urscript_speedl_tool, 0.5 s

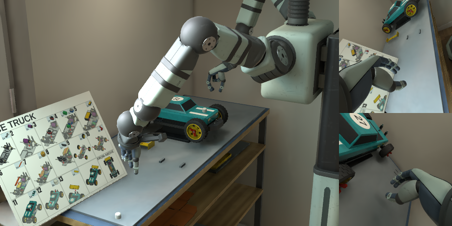R 182 622 1965, 0 100 0, -86 0 50, 23, tips 12 21 104, 20 57 105, 5 58 105, -9 34 55. L -110 655 1327, 5 100 2, 23 1 -97, 30, tips 13 -18 105, 20 -61 105, 5 -61 105, -8 -34 56. Base. Camera 772, 0 35 94, 100 1 0

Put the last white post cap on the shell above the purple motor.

speedl(in_tool([0.000, 0.001, 0.000, 0.00, 0.00, 0.00]), a=5) # right
rq_move(179) # right
set_thumb([0.000, 0.000, 0.000]) # right
set_index([0.000, 0.000, 0.000]) # right
set_middle([0.000, 0.000, 0.000]) # right
set_ring([0.000, 0.000, 0.000]) # right
speedl(in_tool([-0.122, 0.146, 0.062, -0.01, -0.09, 0.06]), a=5) # left
rq_move(159) # left
set_thumb([0.000, 0.000, 0.000]) # left
set_index([0.000, 0.000, 0.000]) # left
set_middle([0.000, 0.000, 0.000]) # left
set_ring([0.000, 0.000, 0.000]) # left
set_base([0.000, 0.000, 0.000])
